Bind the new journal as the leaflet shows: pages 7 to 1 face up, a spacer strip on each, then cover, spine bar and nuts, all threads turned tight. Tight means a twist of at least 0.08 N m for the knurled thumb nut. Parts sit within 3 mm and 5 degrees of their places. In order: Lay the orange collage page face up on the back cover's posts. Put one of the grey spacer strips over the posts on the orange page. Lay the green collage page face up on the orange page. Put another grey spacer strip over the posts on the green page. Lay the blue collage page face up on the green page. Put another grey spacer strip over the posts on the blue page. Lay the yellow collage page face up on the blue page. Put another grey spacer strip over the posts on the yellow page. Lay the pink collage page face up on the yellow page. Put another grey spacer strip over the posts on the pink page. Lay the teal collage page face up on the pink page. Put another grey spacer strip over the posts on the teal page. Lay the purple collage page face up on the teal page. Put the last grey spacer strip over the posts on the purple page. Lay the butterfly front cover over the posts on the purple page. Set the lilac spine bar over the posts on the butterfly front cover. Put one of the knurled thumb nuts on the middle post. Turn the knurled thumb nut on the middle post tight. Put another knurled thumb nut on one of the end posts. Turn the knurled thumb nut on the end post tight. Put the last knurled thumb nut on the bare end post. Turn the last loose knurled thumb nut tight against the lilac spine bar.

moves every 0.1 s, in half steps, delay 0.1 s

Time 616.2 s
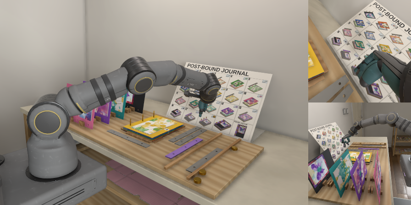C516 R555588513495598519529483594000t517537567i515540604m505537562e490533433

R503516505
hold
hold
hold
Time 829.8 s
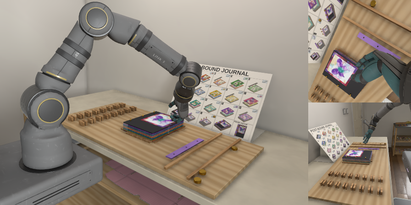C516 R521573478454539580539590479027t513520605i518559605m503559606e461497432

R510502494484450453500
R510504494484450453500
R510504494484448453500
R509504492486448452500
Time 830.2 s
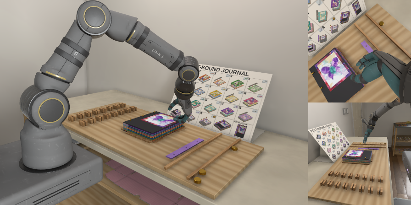C516 R522574476447559561566574486028t513519605i518560605m503560606e459496432

R507504493486448452500
R507504493487448454500
R507506493487446454500
R506506491488446455500
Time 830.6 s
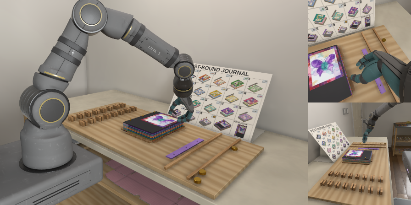C516 R524576475450577541585553503028t513519605i518560605m503560606e456494431

R506506491491444456500
R506506491492444458500
R506506491493442459500
R506508491494442461500
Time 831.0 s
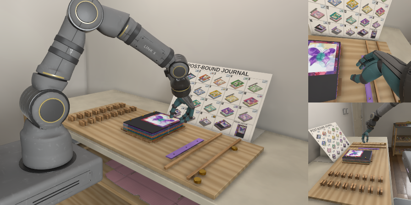C516 R525577473461589522590532528028t513519605i518560605m503560606e454493429

R507508488495440463500
R507508488496438464500
R507510488497436466500
R507510488497436469500
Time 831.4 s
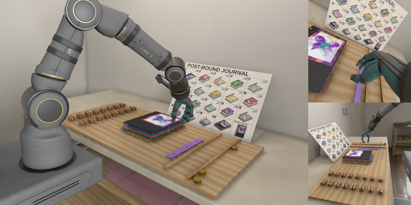C516 R526579471476597509581515557028t513519605i518560605m503560606e453492426

R507510488499434472500
R507510488499432477500
R509510487500432478500
R509510487503430482500
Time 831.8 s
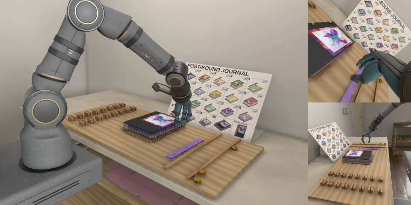C516 R528580468490599502557505582028t513519605i518560605m503560606e456493424

R510510486503430486500
R510510486501428490500
R510510486501428494500
R509510485501428497500
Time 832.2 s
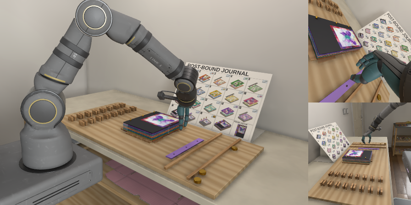C516 R529582466498600500522500598028t513519605i518560605m503560606e462495423

R509510485502430499500
R510510486500430500500
R510512486500430500500
R510512486500428500500
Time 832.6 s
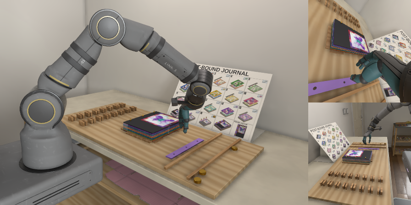C516 R531584464500600500482500598028t513519605i518560605m503560606e471501423

R510510486500428500500e549552516
R509514487500430500500
R509532487500432500500
R507548488500440500500
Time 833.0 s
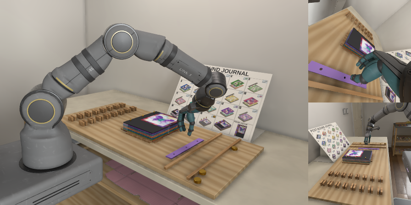C516 R532585462500600500445500584028t513519605i518560605m503560606e479509425

R505544492500458500500
R502526496500476500500
hold
hold
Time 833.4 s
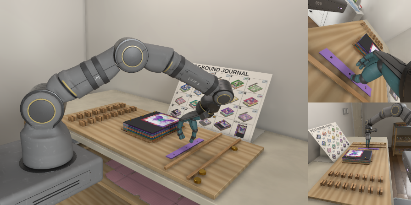C516 R533592460500600501425499566028t513519605i518560605m503560606e485517427

hold
hold
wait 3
R502516499
R502532499
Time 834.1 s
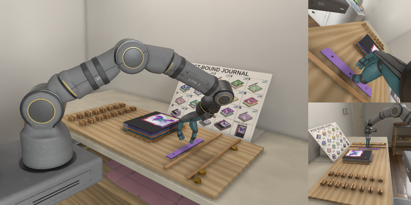C516 R533592460500600500424500565028t513519605i518560605m503560606e485518427

R502540499
R500534500
R500522500
R500510500499500498500
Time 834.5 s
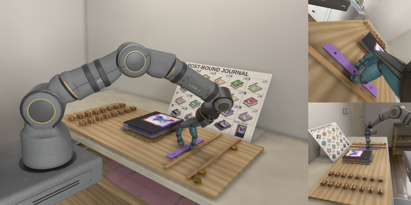C516 R533598460500600500424499565028t513519605i518560605m503560606e486520427

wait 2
Rt499499500
hold
Rt500506500i500495500m500495500
hold
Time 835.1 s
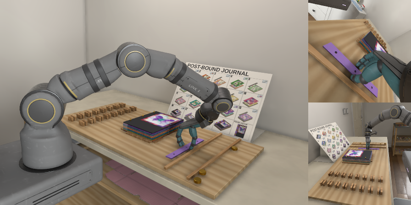C516 R533598460500600500424500565028t513519605i518560605m503560605e486520427

Ri500495500m500494500
Rt500507500i500494500m500494500
Ri500495500m500494500
Rt500503499m500500499
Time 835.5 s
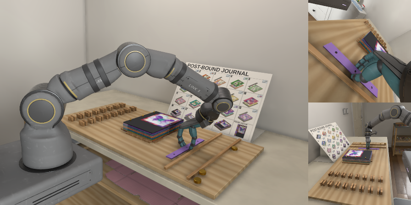C516 R534598460501600500424501565020t513521605i518555606m503554606e486520427

Rt500507498i500498499m500499499
Rt500511497i500497499m500498499
hold
Rt501510498i500496499m500497499
Ri500495498
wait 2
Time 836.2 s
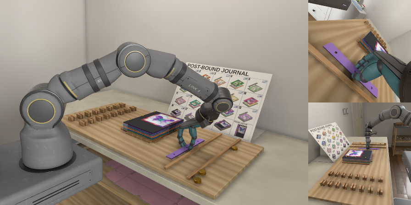C516 R534598460501600500424500565016t513524605i518552605m503553605e486520427

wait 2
R491504508
R484504515
R475504523
R471502526
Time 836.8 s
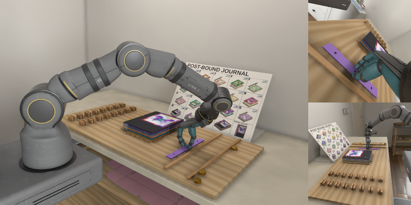C516 R533598461501600500424501565011t513526604i518549604m503551605e486519427

R477502520
hold
R493502507
hold
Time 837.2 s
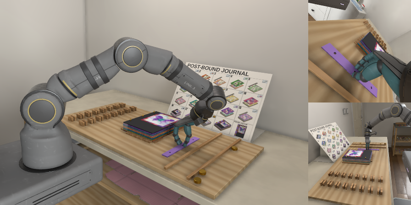C516 R530598464501600500424501565011t513526604i518549604m503551605e484517428

hold
hold
Ri500499500
hold
R500500500
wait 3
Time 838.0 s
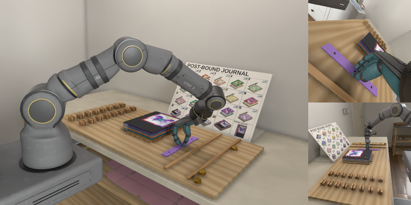C516 R529598464500600500424500565011t513527604i518549604m503552605e484517428

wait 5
Rt500502499i500502500m500501500
Rt500496500i500508501m500506500
Rt500492500i500510501m500508500
Rt500491500i500509501
Rt500492500
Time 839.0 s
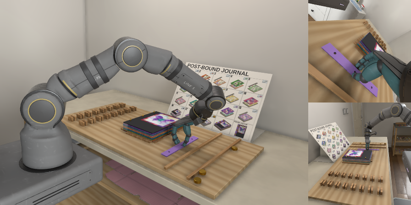C516 R529598464500600500424500565022t513523604i518557605m503558605e484517428

hold
Rt500499500
R500492500
R500470500t500501500
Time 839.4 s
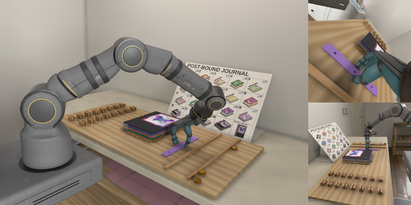C516 R529598464500600500424500565030t513517604i518560605m503560605e484517428

R500452500
R501456502
hold
hold
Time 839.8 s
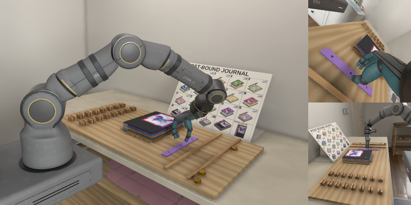C516 R529592464501600500424500565029t513518604i518560605m503560605e482515428

hold
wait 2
Rt500499501i500502501m500499500
Rt500493502i499509502m501491495
Rt500482502i497519501m501482481
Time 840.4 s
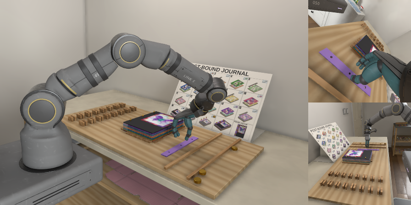C516 R529591464500600500424500565030t513517605i518562606m503559605e482514428

Rt500476499i495523498m502479466
Rt500479497i496519496m501487466
hold
hold
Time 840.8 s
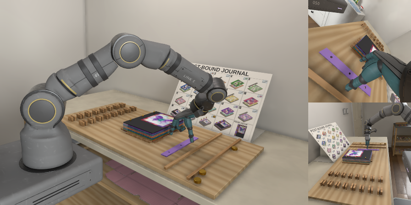C516 R529591464500600500424500565056t513493604i513587605m505537568e482514428

Rm500500497
hold
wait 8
R502510499500498500500t500503501i500492501
R504520500500496500500t500508501i500485494
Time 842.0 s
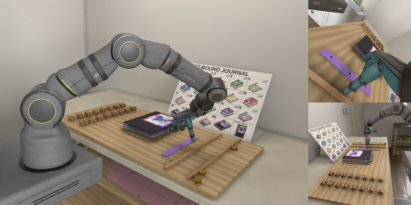C516 R529591464500600500424500565061t512489603i513589604m505537563e482514428

R504520500t500511497i500483488
Rt500511493i500488488
Rt500511487i500491493
R500502500t500510489i500497498
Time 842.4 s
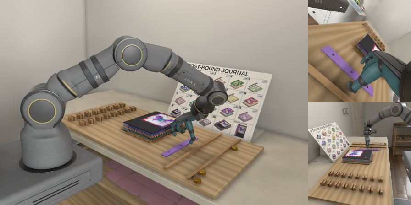C516 R530594464500600500423500563037t513503600i513569593m505537563e483516428

Rt501512493i501497500
Rt500503500i500497499m500500499
Rt501506500i502488497m500500498
Rt500503499i500498500m501500500
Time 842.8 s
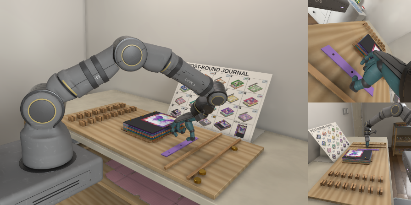C516 R530594464500600500423500563025t513513592i513564591m505537562e484516428

Rt501508497i501494499m500500499
Rt500501499i499504501m500500501
hold
hold
